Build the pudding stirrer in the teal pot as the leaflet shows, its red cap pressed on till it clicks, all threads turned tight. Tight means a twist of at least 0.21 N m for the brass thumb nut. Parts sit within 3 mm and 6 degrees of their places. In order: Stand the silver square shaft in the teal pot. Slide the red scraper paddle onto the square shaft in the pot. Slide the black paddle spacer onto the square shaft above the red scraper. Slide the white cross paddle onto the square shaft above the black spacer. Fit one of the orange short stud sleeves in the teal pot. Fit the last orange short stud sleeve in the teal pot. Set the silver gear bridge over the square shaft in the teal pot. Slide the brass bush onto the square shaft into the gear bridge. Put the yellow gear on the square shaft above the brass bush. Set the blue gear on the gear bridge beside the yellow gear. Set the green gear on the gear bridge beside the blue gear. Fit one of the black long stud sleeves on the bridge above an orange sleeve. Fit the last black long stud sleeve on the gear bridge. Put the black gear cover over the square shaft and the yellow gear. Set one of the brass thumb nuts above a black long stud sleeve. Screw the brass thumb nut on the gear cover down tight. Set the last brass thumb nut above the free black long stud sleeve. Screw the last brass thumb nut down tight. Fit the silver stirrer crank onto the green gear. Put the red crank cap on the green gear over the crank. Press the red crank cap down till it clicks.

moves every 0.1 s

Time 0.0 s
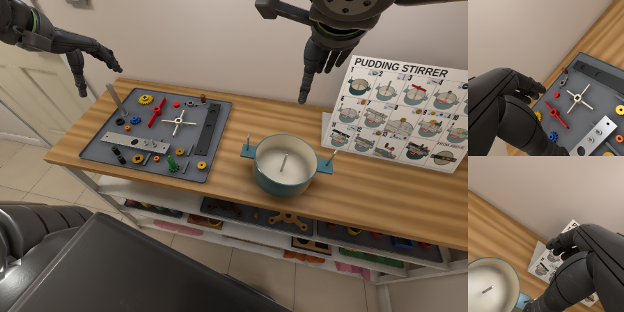C554 R534552326500600500540500591081t513490603i518589604m503590605r489590602l476588586e580491253 L429566346500600500459500409081t513510603i518411604m503410605r489410602l476412586e381555270

R501499498 L501499498
L500501498
L496508495498497497500
L490520489495494493500
L484536481491489486500e498523469
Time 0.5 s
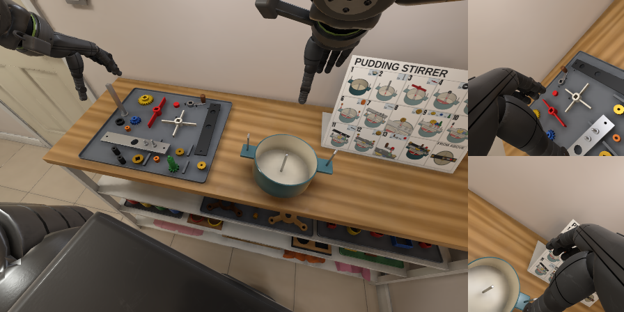C554 R534552325500600500540500591081t513490603i518589604m503590605r489590602l476588586e580491253 L427570344505600496463498407081t513510603i518411604m503410605r489410602l476412586e381559264

L483551472487485480500e500535457
L487565463484482472500e506546447
L499574456482480466500e514553440
L516578452480479459500e525561436
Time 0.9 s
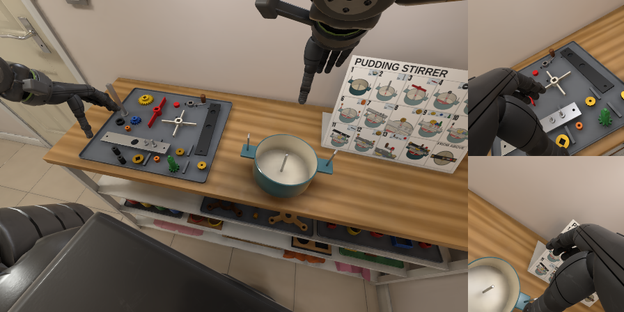C554 R534552325500600500540500591081t513490603i518589604m503590605r489590602l476588586e580491253 L424589334534593484480491402081t513510603i518411604m503410605r489410602l476412586e383571250

L536575452479479454500e537564438
R501500499 L554565455480480451500e548565443
L568551461482482451500e557561450
L574534469484485453500e560554459
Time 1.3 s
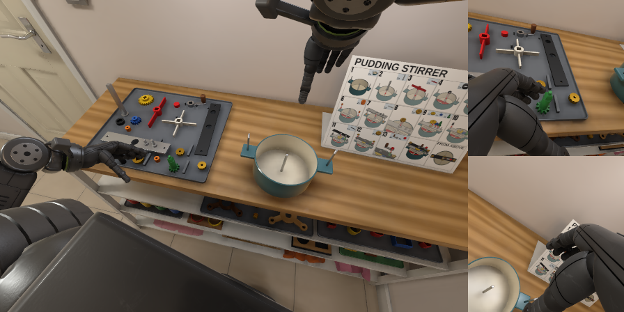C554 R534552326500600500541500591081t513490603i518589604m503590605r489590602l476588586e580491254 L441612318582554481494475403081t513510603i518411604m503410605r489410602l476412586e398593230

L571519477486489457500e558544469
L561507484489492464500e550533478
L545501489492494474500
L527499494496497485500
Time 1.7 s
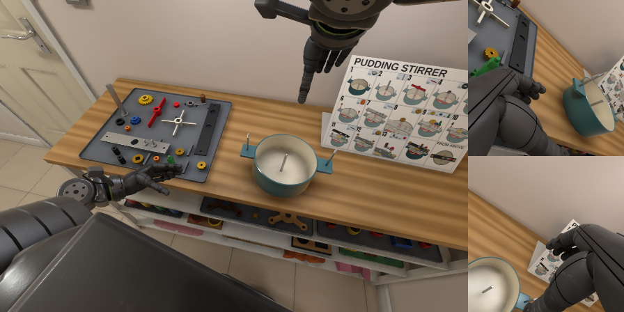C554 R534552326500600500541500591081t513490603i518589604m503590605r489590602l476588586e579491254 L464615312599509487491465407081t513510603i518411604m503410605r489410602l476412586e416606221

L512498497
L503499498500500498500
L500499499
hold
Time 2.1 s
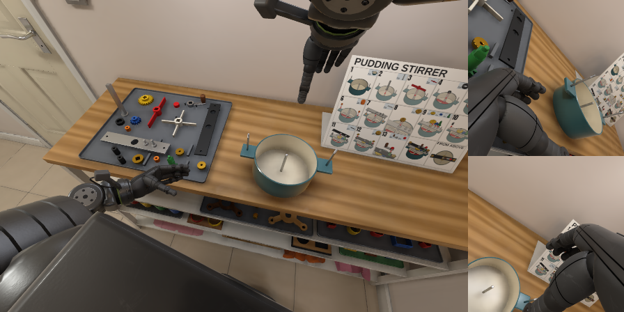C554 R534552326500600500540500591081t513490603i518589604m503590605r489590602l476588586e580491254 L467615312599503488490464407081t513510603i518411604m503410605r489410602l476412586e418607220

hold
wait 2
L500499497
hold
hold
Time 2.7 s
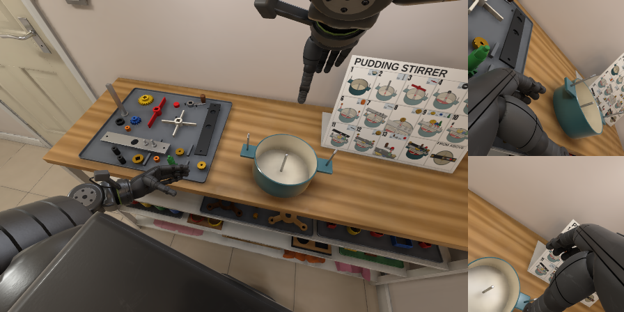C554 R534552326500600500540500591081t513490603i518589604m503590605r489590602l476588586e580491254 L467615312599503488490464407081t513510603i518411604m503410605r489410602l476412586e418607220

hold
hold
B501504503
B503512510
B506522518
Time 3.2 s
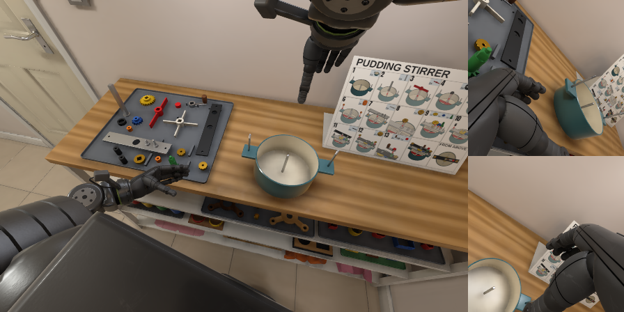C554 R534552326500600500540500591081t513490603i518589604m503590605r489590602l476588586e577491257 L466614312599504488490464407081t513510603i518411604m503410605r489410602l476412586e415607221

B509532526
B511541533
B512548539
B514554544
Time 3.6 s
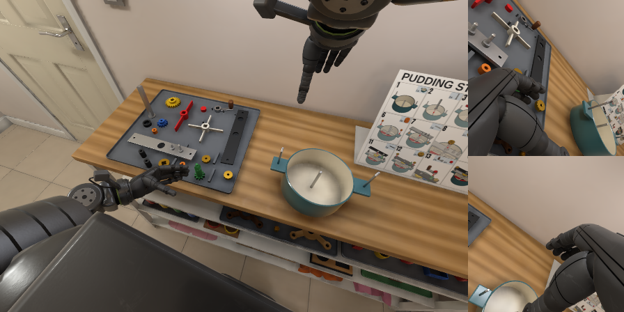C554 R534552326500600500540500591081t513490603i518589604m503590605r489590602l476588586e579491254 L466615312599503488490464407081t513510603i518411604m503410605r489410602l476412586e417607220

B515559548
B515563550
B515564552
B515564552
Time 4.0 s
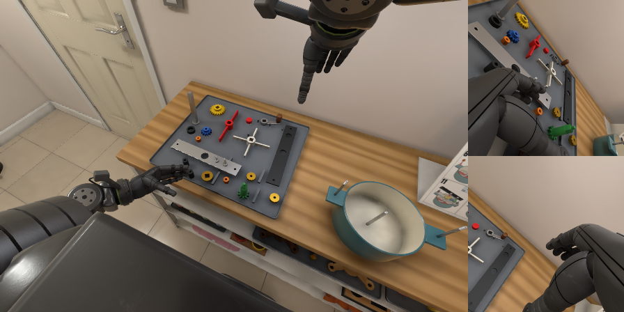C554 R534552326500600500540500591081t513490603i518589604m503590605r489590602l476588586e576491257 L467615311599503488490464407081t513510603i518411604m503410605r489410602l476412586e415607220

B515562550
B514558546
B513552542
B512546537
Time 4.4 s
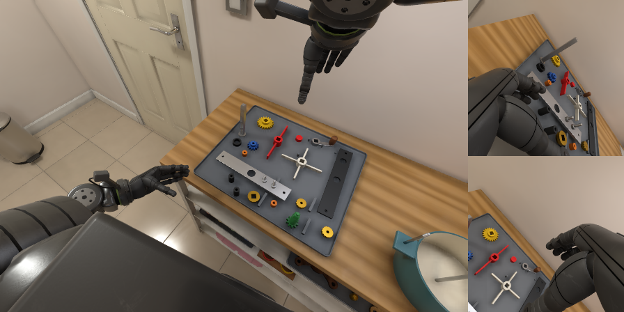C554 R534552325500600499540500591081t513490603i518589604m503590605r489590602l476588586e580491253 L467615311599503488490464407081t513510603i518411604m503410605r489410602l476412586e419607219

B510538531
B507529524
B505519516
B503509507
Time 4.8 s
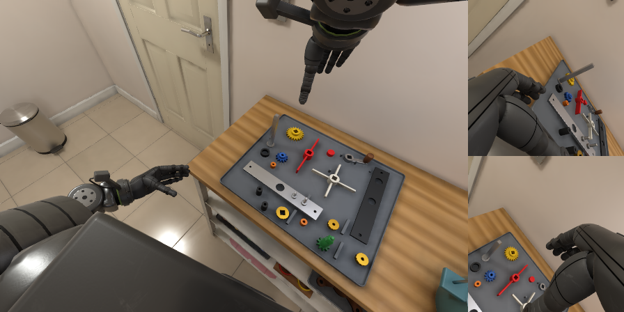C554 R535552325500600499541500591081t513490603i518589604m503590605r489590602l476588586e581491252 L467615311599503488490464407081t513510603i518411604m503410605r489410602l476412586e419607219

hold
hold
hold
hold
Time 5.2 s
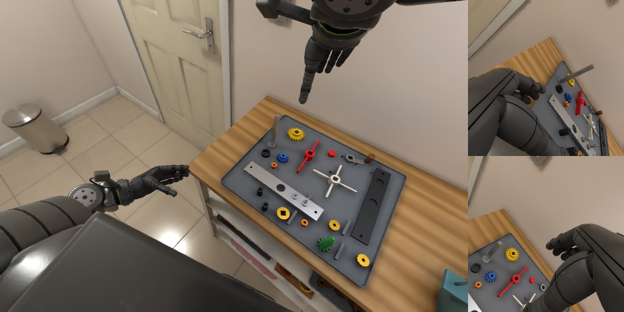C554 R534552326500600500541500591081t513490603i518589604m503590605r489590602l476588586e579491254 L467615312599503488490464407081t513510603i518411604m503410605r489410602l476412586e417607220

hold
hold
hold
hold
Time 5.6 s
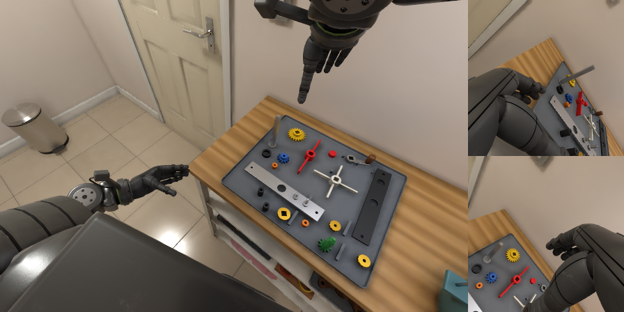C554 R534552326500600500541500591081t513490603i518589604m503590605r489590602l476588586e580491254 L467615312599503488490464407081t513510603i518411604m503410605r489410602l476412586e418607220

hold
hold
hold
hold
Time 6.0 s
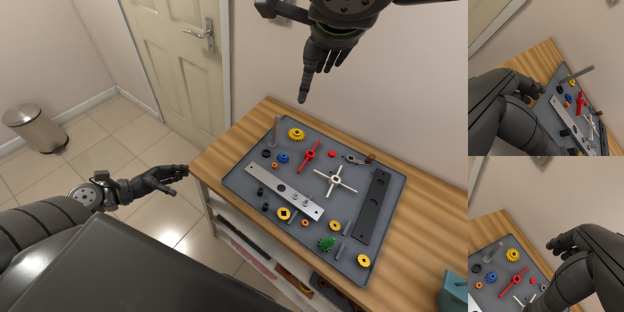C554 R534552326500600500540500591081t513490603i518589604m503590605r489590602l476588586e580491254 L467615312599503488490464407081t513510603i518411604m503410605r489410602l476412586e418607220

Ri499500500m500489500r500496501
Ri497500500m500467492r500476499l501487505
Ri496500500m501453473r501450481l504461502
Ri496500500m502462461r502452459l506448481
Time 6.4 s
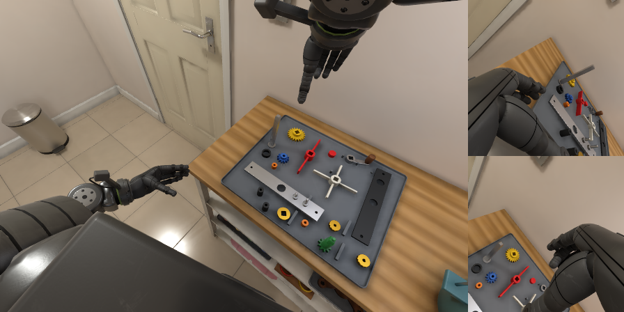C554 R534552326500600500540500591070t513490603i515589604m504555595r489560599l478570591e580491254 L467615312599503488490464407081t513510603i518411604m503410605r489410602l476412586e418607220

Rm502482468r502473457l504462461
Rr501494474l502486467
Rl500499482
Rm500500498l501500496
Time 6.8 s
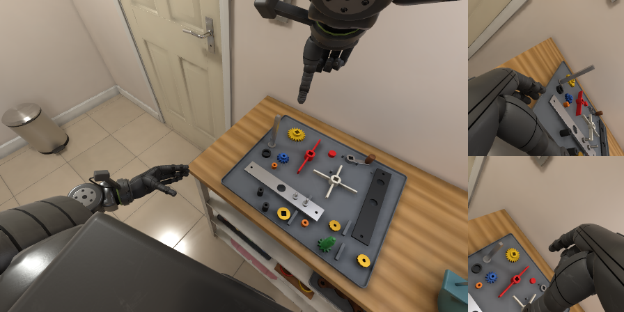C554 R534552326500600500540500591061t513489603i513589604m506537563r491534557l482532552e580491254 L467615312599503488490464407081t513510603i518411604m503410605r489410602l476412586e418607220

R501499500500497500500t500504501i500491501r500500499l501500497
R501499505500490500500t500510501i500486501r500500499
R501499510500483500500t500512501i500485501
R501500514500478500500t500513500i500487500
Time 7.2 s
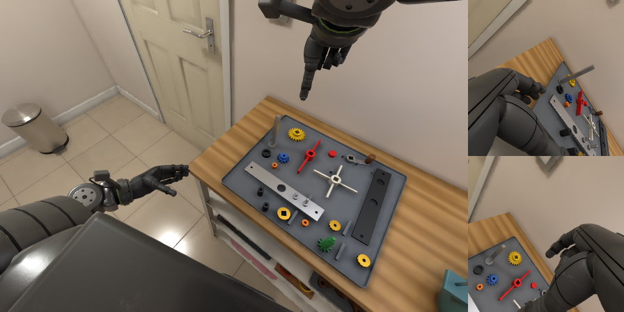C554 R534552328500600499532500595045t513499605i513575605m505537562r491534556l482533550e582493255 L467615312599503488490464407081t513510603i518411604m503410605r489410602l476412586e418607220

R502500517501476500500t500512500i500488500
R502500519501476500500t500512500i500495500
R502500520501477501500t500502500i500498500
R501501521500477501500t500510499i501489498m500500499r500500499l500500499e511520513
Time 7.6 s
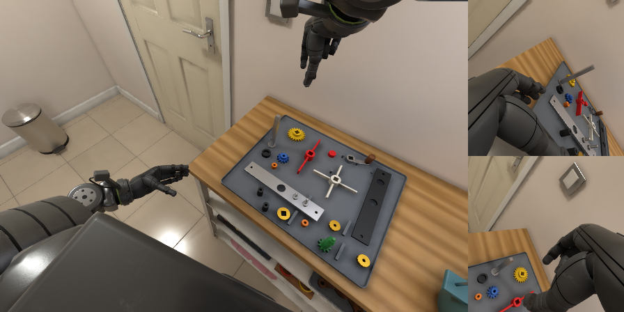C554 R534552334501600500504500600027t513511605i513565605m505537562r492534556l482533550e587500258 L467615312599503488490464407081t513510603i518411604m503410605r489410602l476412586e418607220

R501506522500477501500t500501500i500498500m500499500r500501500l500501500e510523515
R502516524501476500500i500500501r500500501e509527518
R502528524501476500500t499500500i500504501r500500501e509534521
R502540525501476500500t500501500i500502500e507539523
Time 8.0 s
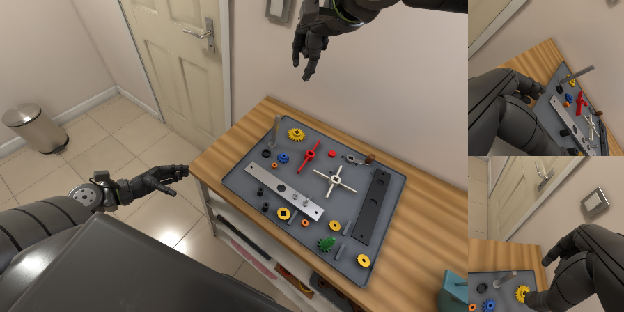C554 R535557343500600500475500597023t513513605i513562606m505536562r492534556l482533550e591509264 L467615312599503488490464407081t513510603i518411604m503410605r489410602l476412586e418607220

R502548525500477500500m500501500l500499500
R502555525500477500500
R502558526501477500500
R501558526501476501500
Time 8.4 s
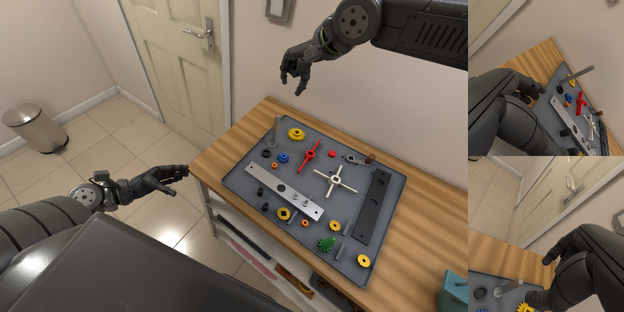C554 R535575352500600499449501586023t513515604i513564605m505537562r492534556l482533550e591525273 L467615312599503488490464407081t513510603i518411604m503410605r489410602l476412586e418607220

R501556527501476500500
R501551528501476500500
R501547525501479500500
R501544518501484500500e473539514
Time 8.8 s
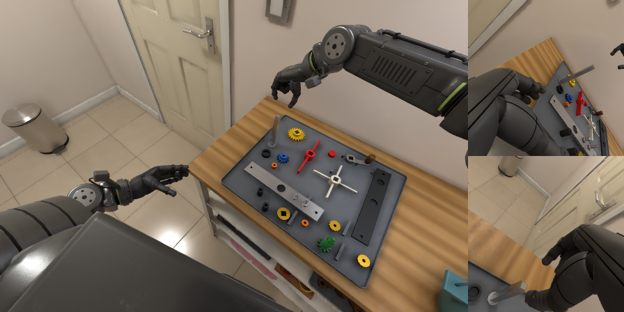C554 R535593362500600499427500569023t513515604i513564605m505537562r492534556l482532550e585545281 L467615311599503488490464407081t513510603i518411604m503410605r489410602l476412586e418607219

R500538510501490500500e479528509
R501523504501495500500
hold
R501501499
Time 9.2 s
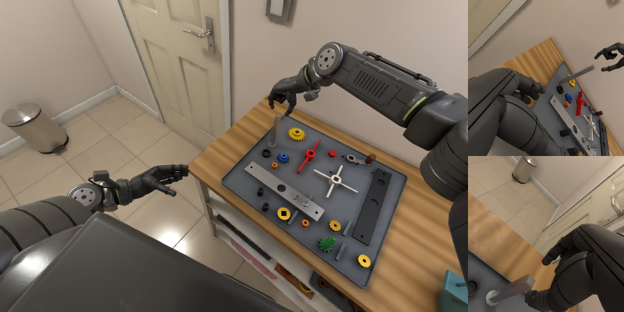C554 R535603365500600500421500562023t513515604i513564605m505537562r492534556l482532550e579552283 L467615311599503488490464407081t513510603i518411604m503410605r489410602l476412586e418607219

hold
hold
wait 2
R500498497
R501498497
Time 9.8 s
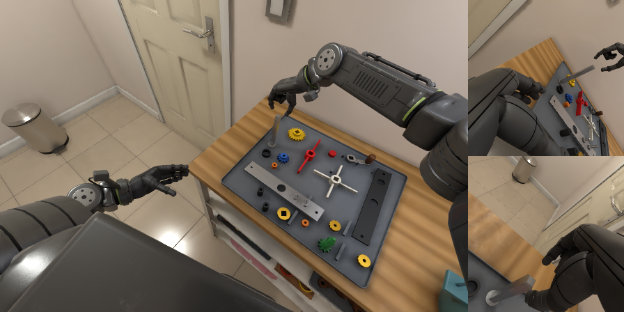C554 R535603365500600500421500562023t513515604i513564605m505537562r492534556l482532550e580552283 L467615311599503488490464407081t513510603i518411604m503410605r489410602l476412586e418607219

hold
hold
hold
R500504499
R501510499499500500500
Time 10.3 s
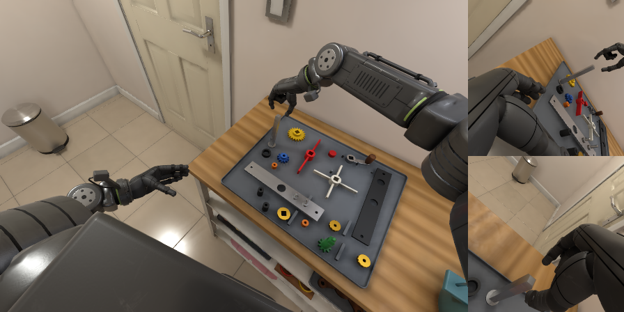C554 R535603365500600500421500562023t513515604i513564605m505537562r492534556l482532550e580552283 L467615311599503488490464407081t513510603i518411604m503410605r489410602l476412586e418607219

R501516499
R501518499
R500517499
R500514498
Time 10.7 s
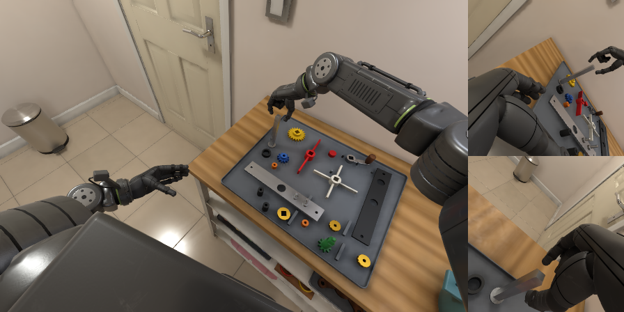C554 R535609365500600499421500562023t513515604i513564605m505537562r492534556l482532550e578556283 L467615311599503488490464407081t513510603i518411604m503410605r489410602l476412586e418607219

R501509498
R501505498
R501502499
hold
